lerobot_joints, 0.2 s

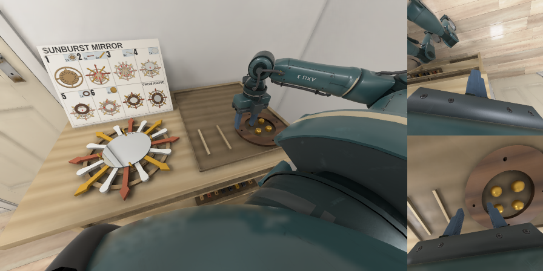R joints 83 96 -79 124 -87 93 49, 313 -411 848, 0 1 -100, -34 -94 -1, 53. L joints 137 74 -123 129 -72 92 7, 327 296 914, -1 -1 -100, 71 71 -2, 0. Torso joints 259. Base. Head -37 46. Camera 93 -49 1188, 56 -42 -72, -61 -80 0
{"right_j1.pos": 83.4, "right_j2.pos": 95.6, "right_j3.pos": -79.3, "right_j4.pos": 124.3, "right_j5.pos": -86.9, "right_j6.pos": 92.7, "right_j7.pos": 48.8, "right_grip.pos": 48, "left_j1.pos": 137.3, "left_j2.pos": 73.7, "left_j3.pos": -123.0, "left_j4.pos": 128.7, "left_j5.pos": -71.6, "left_j6.pos": 92.3, "left_j7.pos": 6.7, "left_grip.pos": 0, "t1.pos": 259.0, "forward.pos": 0.0, "left.pos": 0.0, "turn_left.pos": 0.0, "pan.pos": -37.3, "tilt.pos": 45.8}

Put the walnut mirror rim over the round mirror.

{"right_j1.pos": 81.8, "right_j2.pos": 95.4, "right_j3.pos": -80.6, "right_j4.pos": 124.7, "right_j5.pos": -88.5, "right_j6.pos": 90.2, "right_j7.pos": 48.7, "right_grip.pos": 46, "left_j1.pos": 137.3, "left_j2.pos": 73.7, "left_j3.pos": -123.0, "left_j4.pos": 128.7, "left_j5.pos": -71.6, "left_j6.pos": 92.3, "left_j7.pos": 6.7, "left_grip.pos": 0, "t1.pos": 258.9, "forward.pos": -0.1, "left.pos": -0.1, "turn_left.pos": 0.0, "pan.pos": -37.2, "tilt.pos": 45.8}
